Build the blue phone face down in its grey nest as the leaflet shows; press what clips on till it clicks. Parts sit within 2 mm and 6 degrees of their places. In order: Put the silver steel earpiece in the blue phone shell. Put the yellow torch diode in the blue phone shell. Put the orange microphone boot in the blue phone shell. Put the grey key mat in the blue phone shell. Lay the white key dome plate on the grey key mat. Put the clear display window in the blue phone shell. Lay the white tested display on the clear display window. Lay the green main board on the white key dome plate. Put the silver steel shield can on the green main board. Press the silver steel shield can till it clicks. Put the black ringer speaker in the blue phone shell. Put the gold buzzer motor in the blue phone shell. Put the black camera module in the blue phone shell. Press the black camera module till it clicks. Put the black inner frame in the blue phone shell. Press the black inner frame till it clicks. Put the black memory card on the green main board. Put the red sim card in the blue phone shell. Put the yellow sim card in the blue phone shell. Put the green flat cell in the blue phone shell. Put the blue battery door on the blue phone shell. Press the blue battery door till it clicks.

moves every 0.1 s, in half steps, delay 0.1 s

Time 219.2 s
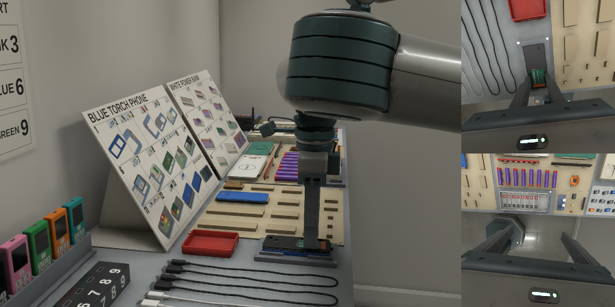C515 R590548596500600500531500595128e675471607 L537597455500600500521500598038e529510373

hold
hold
L503500498
L503504498
L502506499
L502508499
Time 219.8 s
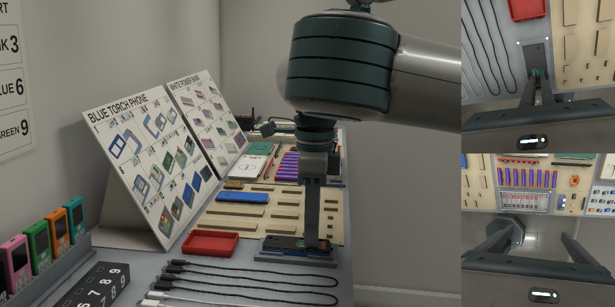C515 R590548596500600500531500595128e675471607 L537597455500600500521500598013e529511373

L502506499
L502506499
L502506499
L501498497
hold
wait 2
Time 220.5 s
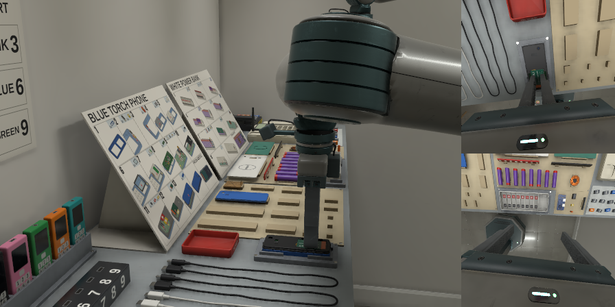C515 R590548596500600500531500595128e675471607 L537598455500600500521500598013e528511373

hold
hold
L502498499500500500525
hold
hold
hold
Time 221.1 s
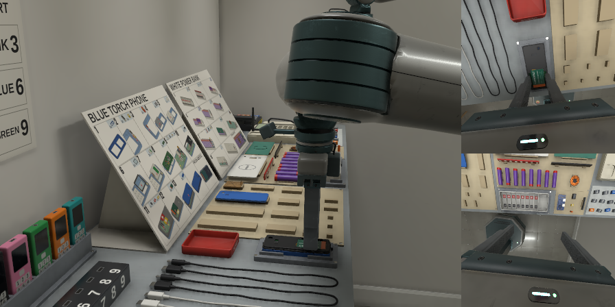C515 R590548596500600500531500595128e675471607 L537598455500600500521500598038e528511373

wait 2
L502496499
L502492499
L502482499
L501474502
L492468518
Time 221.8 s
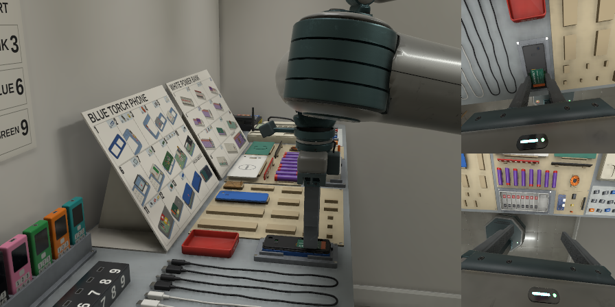C515 R590548596500600500531500595128e675471607 L537597455500600500521500598038e528511373

L481468543501500502529
L470472575
L459478600e478488598
L454486617e478492617
L451490623e481498622
